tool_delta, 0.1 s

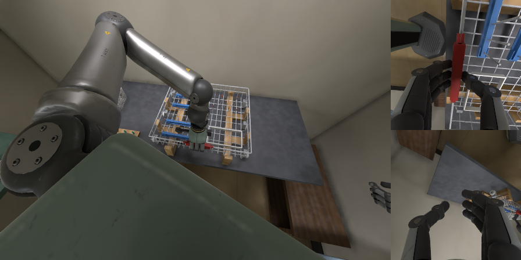R 615 467 62, -13 77 63, -91 16 -38, 25, tips 0 -22 145, 23 20 147, 0 21 146, -23 20 147. L 14 576 277, 2 100 -3, 17 2 99, 15, tips 0 17 144, 23 -15 146, 0 -15 146, -23 -15 146. Base. Camera 733, 0 85 53, 100 0 0

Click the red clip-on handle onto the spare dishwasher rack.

R500500500t500500500i500501500m500500500r500500500 L500500500499500500501t500501500i500499500m500499500r500498500 B500500500
